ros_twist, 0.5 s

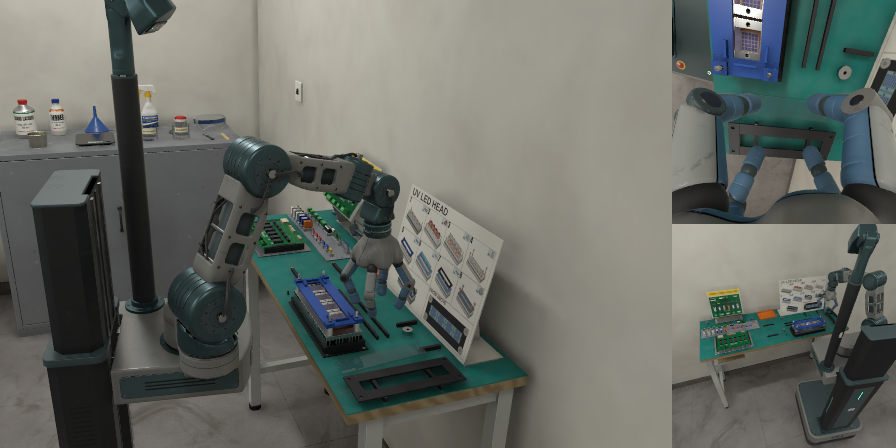R 451 -12 146, 5 1 -100, 88 -47 4, 76, tips 0 -47 157, 48 0 157, 0 48 157, -48 0 157. Base. Camera 92 -1200 792, 20 91 -36, 98 -20 3

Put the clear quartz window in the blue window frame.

twist: {linear: {x: 0.024, y: -0.038, z: -0.010}, angular: {x: 0.02, y: 0.00, z: -0.19}}
gripper: {position: 0.079}
thumb: {thumb_x: 0.000, thumb_y: 0.000, thumb_z: 0.000}
index: {index_x: 0.000, index_y: 0.000, index_z: 0.000}
middle: {middle_x: 0.000, middle_y: 0.000, middle_z: 0.000}
ring: {ring_x: 0.000, ring_y: 0.000, ring_z: 0.000}
cmd_vel: {linear: {x: 0.000, y: 0.000}, angular: {z: 0.000}}
